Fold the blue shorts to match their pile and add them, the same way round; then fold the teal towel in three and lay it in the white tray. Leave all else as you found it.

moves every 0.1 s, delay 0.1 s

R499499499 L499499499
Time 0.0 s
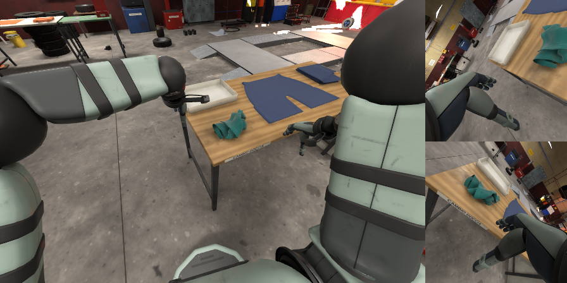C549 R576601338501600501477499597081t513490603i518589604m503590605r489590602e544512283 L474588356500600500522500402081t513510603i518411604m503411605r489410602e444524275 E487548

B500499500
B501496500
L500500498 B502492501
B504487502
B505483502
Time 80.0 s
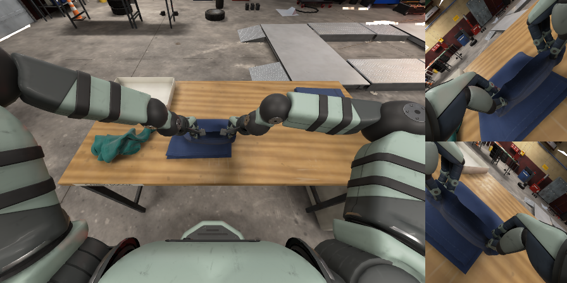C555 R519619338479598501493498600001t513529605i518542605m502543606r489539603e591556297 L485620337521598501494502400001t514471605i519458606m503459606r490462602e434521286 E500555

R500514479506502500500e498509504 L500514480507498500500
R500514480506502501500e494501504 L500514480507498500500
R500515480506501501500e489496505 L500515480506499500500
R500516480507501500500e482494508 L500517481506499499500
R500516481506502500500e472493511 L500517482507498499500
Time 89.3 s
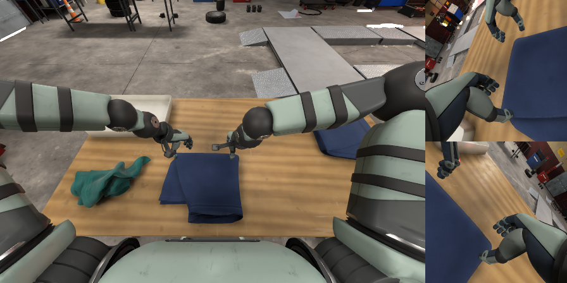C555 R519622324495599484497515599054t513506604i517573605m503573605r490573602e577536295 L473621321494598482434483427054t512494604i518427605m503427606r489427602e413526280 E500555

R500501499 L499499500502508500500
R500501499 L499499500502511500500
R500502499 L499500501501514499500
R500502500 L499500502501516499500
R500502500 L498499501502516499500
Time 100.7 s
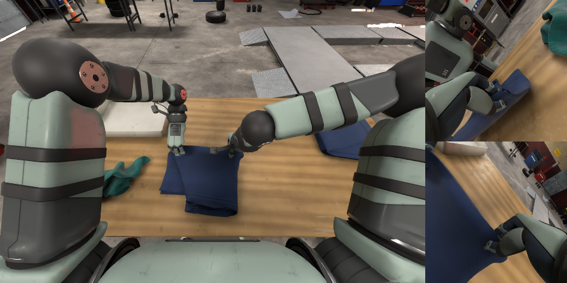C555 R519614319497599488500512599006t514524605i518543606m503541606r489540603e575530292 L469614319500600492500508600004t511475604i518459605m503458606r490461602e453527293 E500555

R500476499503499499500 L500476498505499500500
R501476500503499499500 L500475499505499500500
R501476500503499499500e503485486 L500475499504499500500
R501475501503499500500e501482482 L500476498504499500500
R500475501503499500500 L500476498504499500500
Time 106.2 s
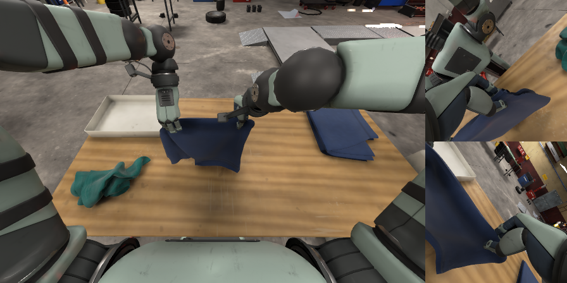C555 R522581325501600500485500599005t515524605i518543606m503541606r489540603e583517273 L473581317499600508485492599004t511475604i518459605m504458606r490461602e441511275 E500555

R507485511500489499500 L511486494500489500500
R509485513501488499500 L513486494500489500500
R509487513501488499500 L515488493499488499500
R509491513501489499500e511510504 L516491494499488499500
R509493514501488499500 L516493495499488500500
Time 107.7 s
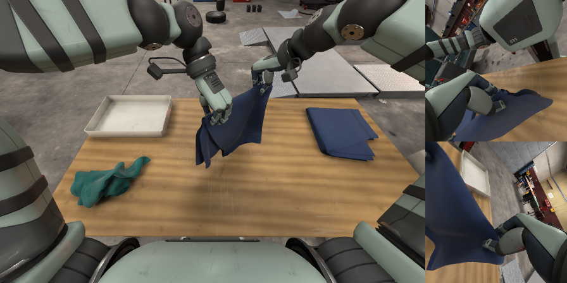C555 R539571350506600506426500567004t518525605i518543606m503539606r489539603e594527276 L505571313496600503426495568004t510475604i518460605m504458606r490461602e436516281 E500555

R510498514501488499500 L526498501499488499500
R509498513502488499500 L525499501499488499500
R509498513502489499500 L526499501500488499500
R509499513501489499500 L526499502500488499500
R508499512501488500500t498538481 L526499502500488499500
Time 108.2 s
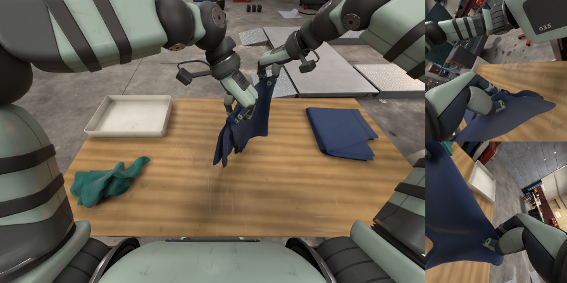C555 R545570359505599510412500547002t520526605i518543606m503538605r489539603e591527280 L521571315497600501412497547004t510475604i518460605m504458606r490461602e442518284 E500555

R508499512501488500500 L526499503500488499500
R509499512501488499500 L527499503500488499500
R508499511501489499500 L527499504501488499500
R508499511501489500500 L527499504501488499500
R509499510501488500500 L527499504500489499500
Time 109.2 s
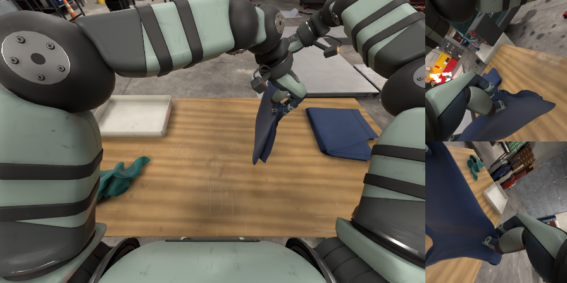C555 R554570370501599513400500509000t522528605i518543606m503537605r489539603e575533293 L549571321500600500400500509003t509475604i518460605m504458606r490460602e463521286 E500555

R503499502501495500500 L512499502500495500500
R503499501500497500500 L508499501500497500500
R501499500500498500500 L504499500501498500500
L501499499
R498499498
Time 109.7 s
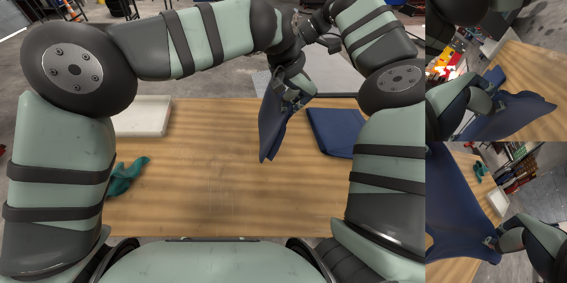C555 R556570372500599514400500502000t522528605i518543606m503538605r489539603e573536296 L554571322500600500400500503003t509475604i518460605m504458606r490460602e468523285 E500555

hold
hold
hold
hold
hold
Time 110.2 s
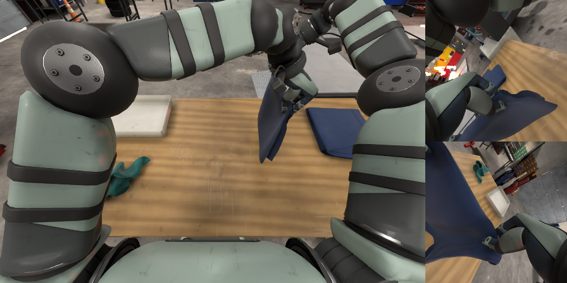C555 R556570372500599514400500502000t522528605i518543606m503538605r489539603e573536296 L554571322500600500400500503003t509475604i518460605m504458606r490460602e468523285 E500555

hold
hold
hold
hold
hold
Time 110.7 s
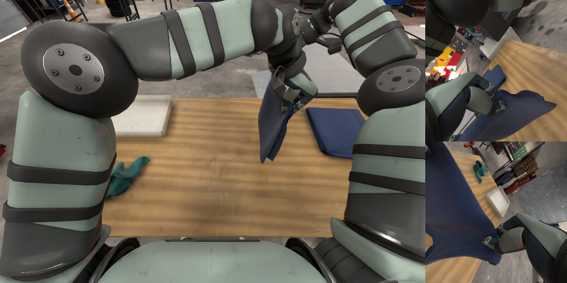C555 R556570372500599514400500502000t523528605i518543606m503537605r489539603e573536296 L554571322500600500400500503003t509475604i518460605m504458606r490460602e468523285 E500555

hold
hold
hold
hold
hold
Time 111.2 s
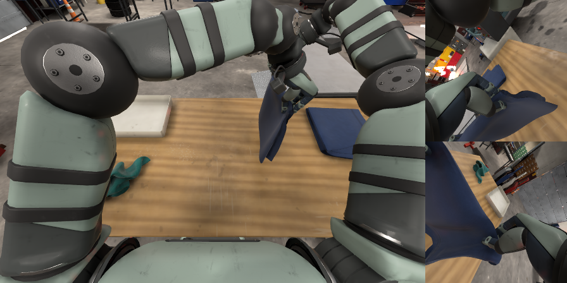C555 R556570372500599514400500502000t523528605i518543606m503537605r489539603e573536296 L554571322500600500400500503003t509475604i518460605m504458606r490460602e468523285 E500555

hold
hold
hold
hold
hold
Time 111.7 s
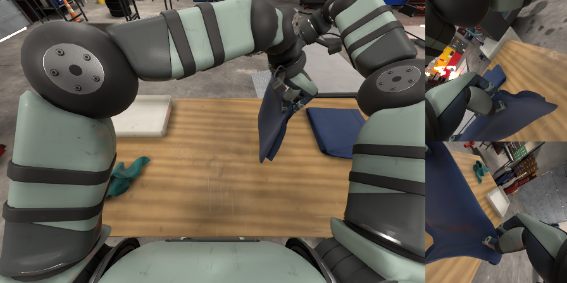C555 R556570372500599514400500502000t523528605i518543606m503537605r489539603e573536296 L554571322500600500400500503003t509475604i518460605m504458606r490460602e468523285 E500555

hold
hold
hold
hold
hold
hold
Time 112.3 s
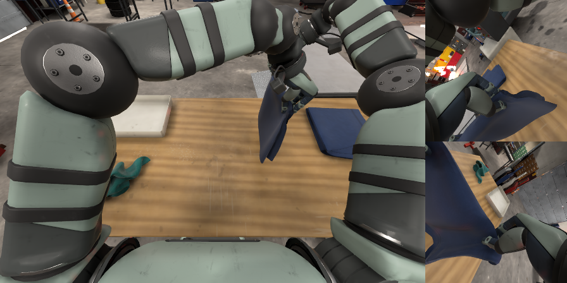C555 R556570372500599514400500502000t523528605i518543606m503537605r489539603e573536296 L554571322500600500400500503003t509475604i518460605m504458606r490460602e468523285 E500555

hold
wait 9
B500497500
B501491499
B503484499
L502500499500499500500 B504477499
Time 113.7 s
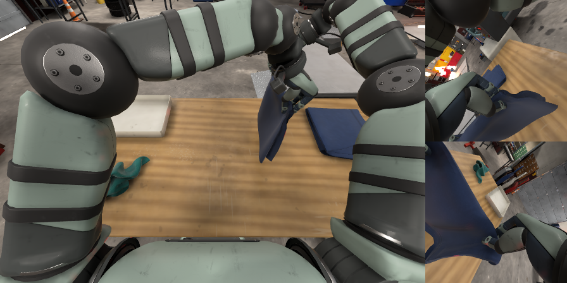C555 R556570372500599514400500502000t523528605i518543606m503537605r489539603e575536296 L555570322500600500400500503003t509475604i518460605m504458606r490460602e471523285 E500555

R503501499500500500500 B505471498
B506464498
B506458498
B507453497
B508449496
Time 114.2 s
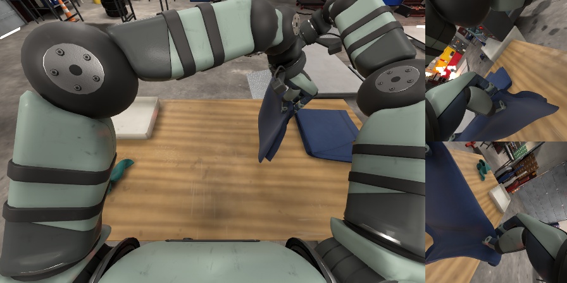C555 R556570372500599514400500502000t523528605i518543606m503537605r489539603e576536296 L554571322500600500400500502003t509475604i518460605m504458606r490460602e472523285 E500555

B509445497
R499499499 B509441497
B509440497
B509438496
B510437496
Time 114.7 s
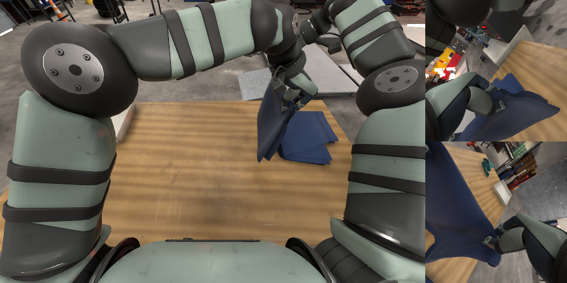C555 R556570372500599514400500502000t523528605i518543606m503537605r489539603e576536296 L554571322500600500400500502003t509475604i518460605m504458606r490460602e472523285 E500555

B510437496
B510438496
B509440496
B509443497
B508446497
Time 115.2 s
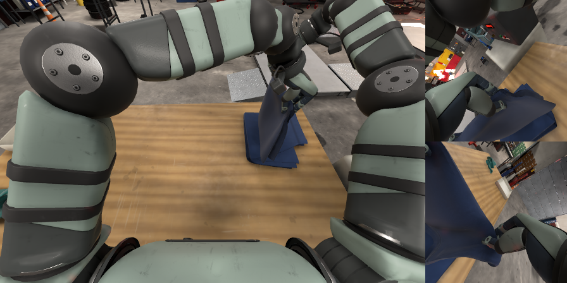C555 R556570372500599514400500502000t523528605i518543606m503537605r489539603e572536296 L554571322500600500400500502003t509475604i518460605m504458606r490460602e467523285 E500555

B508451497
B507455497
B506461498
B505468498
B504473498
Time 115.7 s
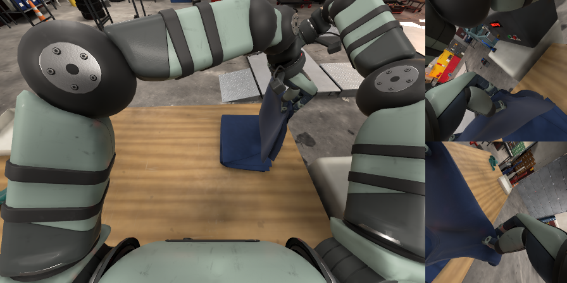C555 R555570372500599514400500502000t523528605i518543606m503537605r489539603e573536296 L554571322500600500400500502003t509475604i518460605m504458606r490460602e468522285 E500555

B503480499
B502487500
hold
hold
hold
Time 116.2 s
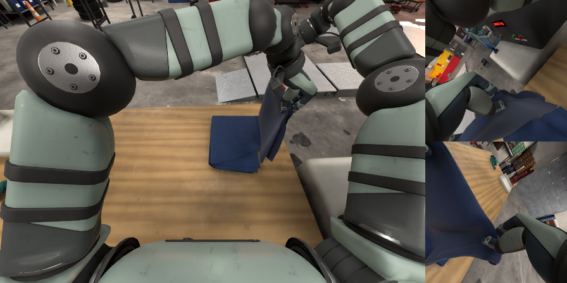C555 R555570372500599514400500502000t523528605i518543606m503537605r489539603e571536296 L554571322500600500400500502003t509475604i518460605m504458606r490460602e467522285 E500555

hold
hold
hold
L500499498
hold
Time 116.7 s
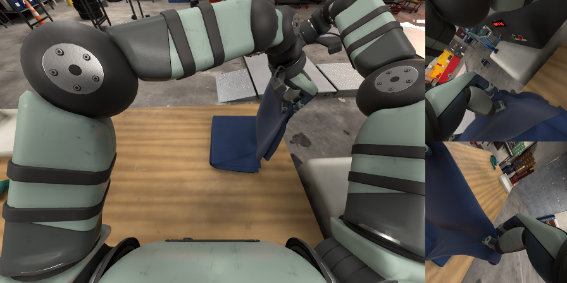C555 R556570372500599514400500502000t523528605i518543606m503537605r489539603e572536296 L554571322500600500400500502003t509475604i518460605m504458606r490460602e468523285 E500555

hold
hold
hold
E496500
E478500
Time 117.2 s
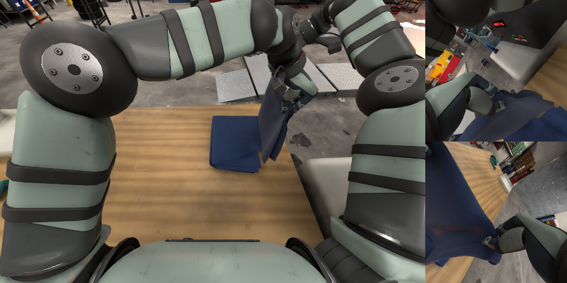C555 R556570372500599514400500502000t523528605i518543606m503537605r489539603e573536296 L554571322500600500400500502003t509475604i518460605m504458606r490460602e468523285 E500555

E454500
E440500
E447500
hold
hold
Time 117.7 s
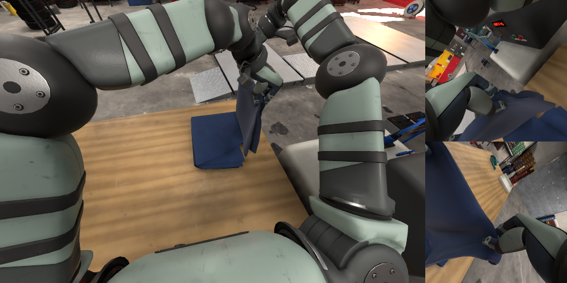C555 R520570381497599513403500478000t523528605i518543606m503537605r489539603e555536311 L531571332500600500402500478003t509475604i518460605m504458606r490460602e456523275 E486555

hold
hold
hold
hold
hold
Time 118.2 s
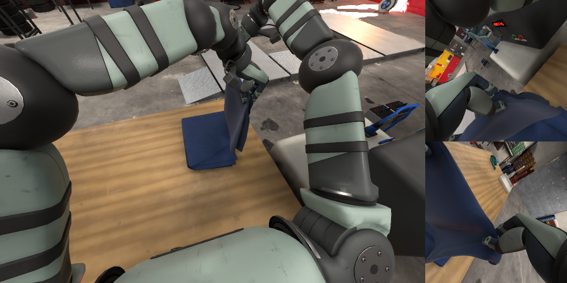C555 R517570381497599513403500476000t523528605i518543606m503537605r489539603e553536312 L529571333500600500403500476003t509475604i518460605m504458606r490460602e455523274 E485555

hold
hold
hold
hold
hold
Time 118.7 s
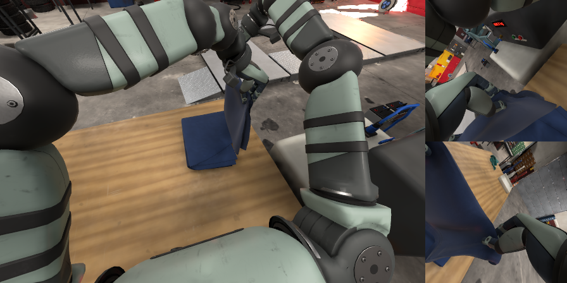C555 R517570381497599513403500476000t523528605i518543606m503537605r489539603e553536312 L529571333500600500403500476003t509475604i518460605m504458606r490460602e455523274 E485555

hold
hold
hold
hold
hold
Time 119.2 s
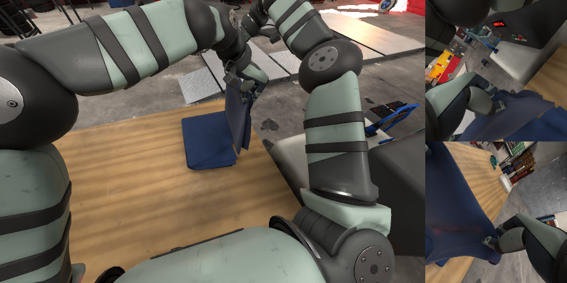C555 R517570381497599513403500476000t523528605i518543606m503537605r489539603e553536312 L529571333500600500403500476003t509475604i518460605m504458606r490460602e455523274 E485555

hold
hold
hold
hold
hold
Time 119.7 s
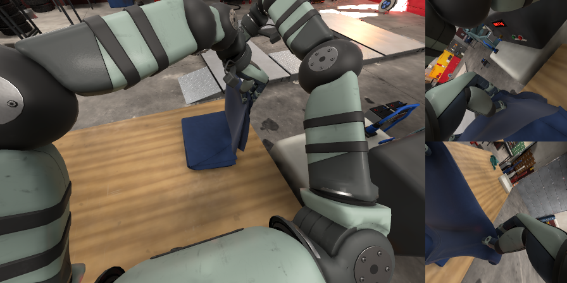C555 R517570381497599513403500476000t523528605i518543606m503537605r489539603e553536312 L529571333500600500403500476003t509475604i518460605m504458606r490460602e455523274 E485555

hold
hold
hold
hold
hold
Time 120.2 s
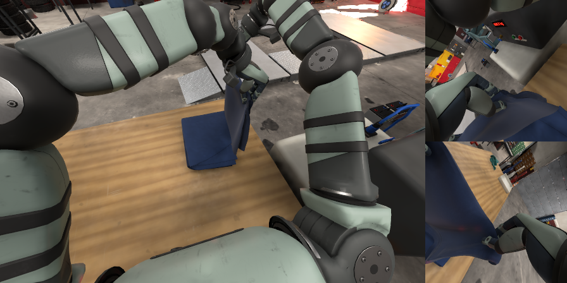C555 R517570381497599513403500476000t523528605i518543606m503537605r489539603e553536312 L529571333500600500403500476003t509475604i518460605m504458606r490460602e455523274 E485555

hold
hold
hold
hold
hold
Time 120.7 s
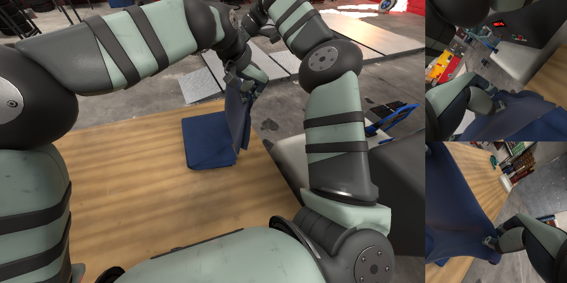C555 R517570381497599513403500476000t523528605i518543606m503537605r489539603e553536312 L529571333500600500403500476003t509475604i518460605m504458606r490460602e455523274 E485555

hold
hold
hold
hold
hold
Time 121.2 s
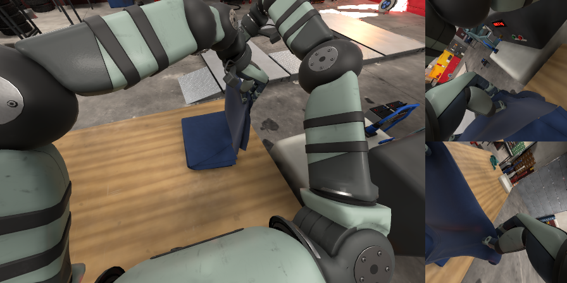C555 R517570381497599513403500476000t523528605i518543606m503537605r489539603e553536312 L529571333500600500403500476003t509475604i518460605m504458606r490460602e455523274 E485555

R501500498500500499500 L501499499500500499500
R503500498501499498500 L503499499501500498500
R506499498502498496500 L506499499501500496500
R509498499502498495500 L508499500501500494500
R510499499502498494500 L509500500502500493500
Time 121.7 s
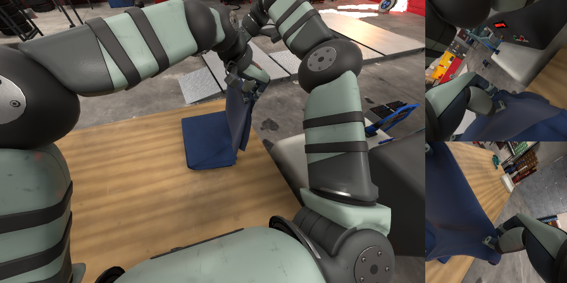C555 R520570382501599515404505474000t523528605i518543606m503537605r489539603e552536312 L532571333506600501403506476003t509475604i518460605m504458606r490460602e454524276 E485555

R510501500503497493500 L510500501502500492500
R509501499504497493500 L510500501502500492500t507464483
R509501499503497493500 L509500500502500492500
R508500498503497494500 L508501499502500492500
R506501498503498494500 L506501499502499493500
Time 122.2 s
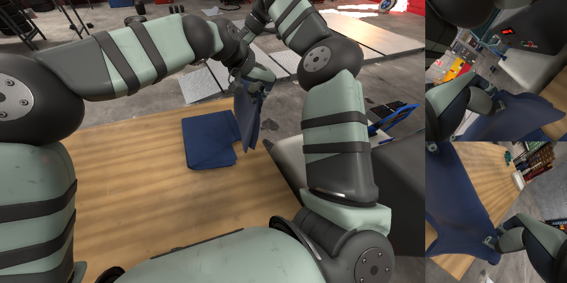C555 R526571383512597520406518469000t523528605i518543606m504537605r489539603e551535311 L537571335519598504405519477003t509475604i518460605m503458606r490460602e451527279 E485555

R504502498502498495500 L504501499502499495500
R502502498501498496500 L502502499501500496500
R501502498501498497500 L501502499501500497500
R500503498 L500502498501500498500
R498504497500499499500i497476487 L498503497
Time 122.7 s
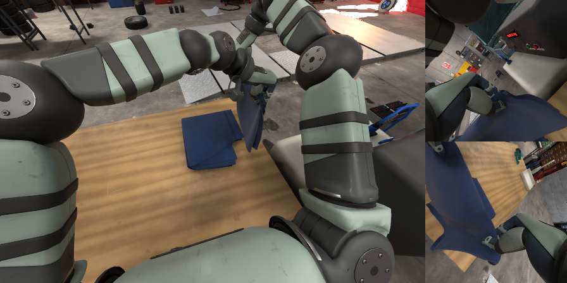C555 R528573383518596523409525466000t523528605i518543606m504537605r489539603e551534311 L540573335526596507407527477003t509475604i518460605m503458606r489460602e449529280 E485555

R495505496 L495505497
R492507496499499500500 L491507497
R489508496499499499500 L489508496
R488509495499499499500 L488508496
R488508495499499499500 L488509496
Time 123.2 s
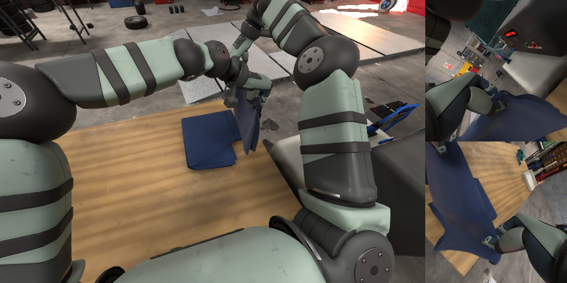C555 R524577382519596522410526464000t523528605i518543606m504537605r489539603e549534311 L536577334527596507407528477003t509475604i518460605m503458606r489460602e444529280 E485555

R490507495499500499500 L489509496
R490508495499500499500 L490508495
R490509495 L490508496
R490509496499499500500 L490509496
R490509496498499500500 L489510496
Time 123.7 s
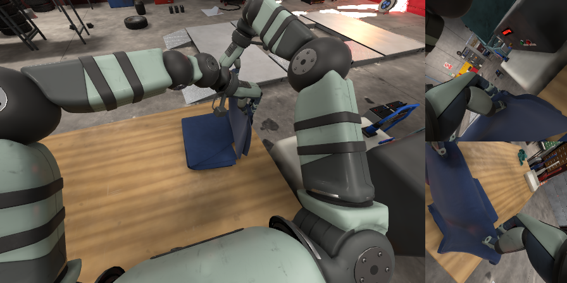C555 R519582381519596520411526463000t523528605i518543606m504537605r489539603e547536312 L530583333527596507407528477003t509475604i518460605m503458606r489460602e439530281 E485555

R489509495 L489509496
R489508495499500499500 L490509496
R491508495 L491508496
R492508496499500499500 L492507496
R493506496 L493506497
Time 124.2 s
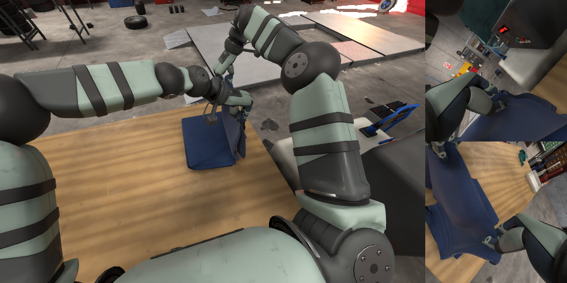C555 R514587379520596518411526462000t523528605i518542606m504537604r489539603e545538313 L526588332527596507407528477003t509475604i518460605m503458606r489460602e435531281 E485555

R495504497 L495504498
R497502497 L496502497
hold
hold
L500499499
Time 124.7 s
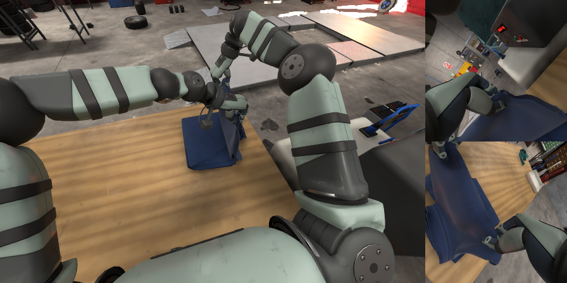C555 R512589379521596517411526461000t523528605i518542606m504537604r489539603e544538313 L524589331527596507407528477003t509475604i518460605m503458606r489460602e434532280 E485555

hold
hold
hold
R499499497 L499499498
L498499498
L498498498
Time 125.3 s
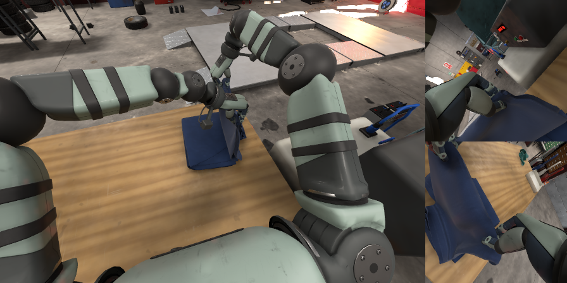C555 R512589379521596517411526461000t523528605i518542606m504537604r489539603e544538313 L524590331527596507407528477003t509475604i518460605m503458606r490460602e433532280 E485555

hold
hold
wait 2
R498500497 L498500498
R496501497 L496501497
R494502496500500499500 L494502497
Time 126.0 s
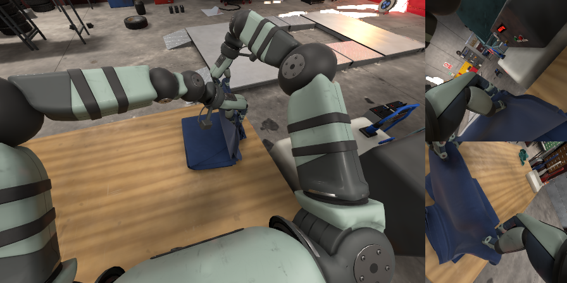C555 R511589379521596517411526461000t523528605i518542606m504537604r489539603e544538313 L523590331527596507407528477003t509475604i518460605m503458606r490460602e433532280 E485555

R492503496 L492503497500500499500
R490505495500500499500 L489505496e488507501
R488506495500500499500 L487506495
R487507495500500499500 L487507495
R487507495500500499500 L487508496500500499500
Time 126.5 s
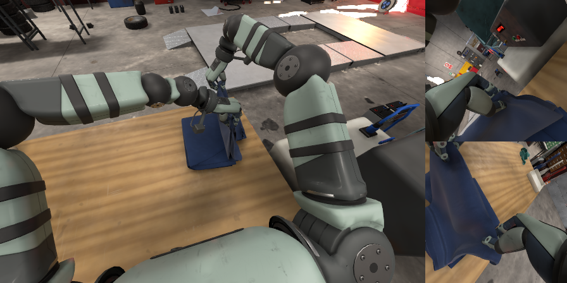C555 R507592378522596517412527461000t523528605i518542606m504537604r489539603e541539313 L518593330528596507407528477003t509475604i518460605m503458606r489460602e427533280 E485555

R487509494 L488509495
R488510495499500500500 L488509495
R489510495 L488510496
R489510495499500499500 L489510496
R489511495 L490511496
